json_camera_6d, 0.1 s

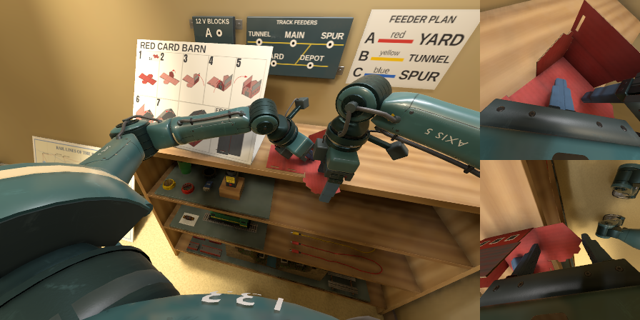R 202 52 433, 3 72 69, -27 68 -69, 81. L 202 -12 510, 73 39 56, 34 50 -79, 0. Base. Camera 332, 0 -77 -64
{"right": {"position": [0.202, 0.052, 0.433], "rotation": [0.964, 0.164, -0.211, -0.266, 0.675, -0.688], "gripper": 0.081}, "left": {"position": [0.202, -0.012, 0.510], "rotation": [0.596, -0.769, -0.232, 0.343, 0.505, -0.792], "gripper": 0.000}, "base": [0.000, 0.000, 0.000]}

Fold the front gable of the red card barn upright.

{"right": {"position": [0.203, 0.032, 0.425], "rotation": [0.963, 0.166, -0.211, -0.267, 0.678, -0.685], "gripper": 0.080}, "left": {"position": [0.202, -0.008, 0.513], "rotation": [0.604, -0.765, -0.223, 0.344, 0.503, -0.793], "gripper": 0.000}, "base": [0.000, 0.000, 0.000]}
